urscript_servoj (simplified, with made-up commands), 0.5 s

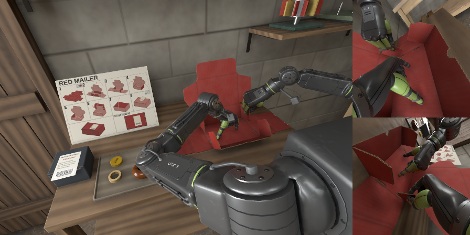R joints 70 47 -69 103 85 -57 -44, 517 -120 903, 38 -1 -93, 5 100 1, 0, tips 14 40 123, 19 52 124, 7 45 63, -10 43 56, -22 42 51. L joints 60 28 -62 98 74 -68 -15, 468 6 853, 1 -1 -100, -26 96 -2, 69, tips 15 11 123, 15 -101 125, 7 -43 74, -10 -40 66, -21 -39 60. Torso joints 359. Base. Camera -64 351 1379, 80 -17 -57, -26 -96 -8
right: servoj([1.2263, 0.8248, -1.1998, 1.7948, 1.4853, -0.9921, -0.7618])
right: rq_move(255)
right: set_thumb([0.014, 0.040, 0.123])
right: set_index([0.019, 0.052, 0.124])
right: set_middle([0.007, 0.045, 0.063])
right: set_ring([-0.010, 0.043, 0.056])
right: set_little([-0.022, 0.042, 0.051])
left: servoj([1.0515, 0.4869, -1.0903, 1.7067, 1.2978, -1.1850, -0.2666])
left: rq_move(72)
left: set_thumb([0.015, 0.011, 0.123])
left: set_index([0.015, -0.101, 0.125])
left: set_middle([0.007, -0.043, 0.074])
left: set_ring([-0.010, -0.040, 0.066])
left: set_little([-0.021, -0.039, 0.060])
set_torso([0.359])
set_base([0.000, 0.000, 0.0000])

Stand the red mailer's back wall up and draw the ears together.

right: servoj([1.1691, 0.8477, -1.2169, 1.8400, 1.4414, -0.9449, -0.7520])
right: set_thumb([0.021, 0.057, 0.116])
right: set_index([0.020, 0.035, 0.116])
right: set_ring([-0.010, 0.043, 0.055])
right: set_little([-0.021, 0.041, 0.051])
left: servoj([1.0368, 0.4814, -1.1098, 1.6858, 1.2850, -1.1850, -0.2777])
left: rq_move(113)
left: set_thumb([0.014, -0.001, 0.126])
left: set_index([0.016, -0.089, 0.128])
set_base([0.000, 0.000, -0.0001])
